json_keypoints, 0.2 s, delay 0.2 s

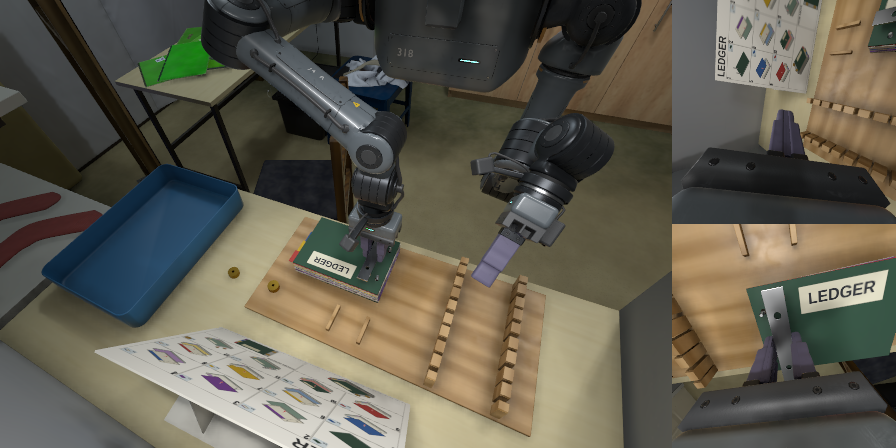R 418 -8 89, 0 0 -100, 0 -100 0, 23. L 505 195 260, 72 -25 -65, -67 0 -74, 0. Base. Camera 817 141 704, -55 -33 -77, -43 90 -7
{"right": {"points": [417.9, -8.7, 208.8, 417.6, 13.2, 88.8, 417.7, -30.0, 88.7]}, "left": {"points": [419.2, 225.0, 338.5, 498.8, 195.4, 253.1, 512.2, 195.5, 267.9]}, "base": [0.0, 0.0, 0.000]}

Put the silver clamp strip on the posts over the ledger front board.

{"right": {"points": [417.8, -1.9, 206.5, 417.5, 8.4, 86.5, 417.5, -11.6, 86.5]}, "left": {"points": [419.3, 225.0, 338.6, 498.8, 195.5, 253.2, 512.3, 195.5, 268.1]}}
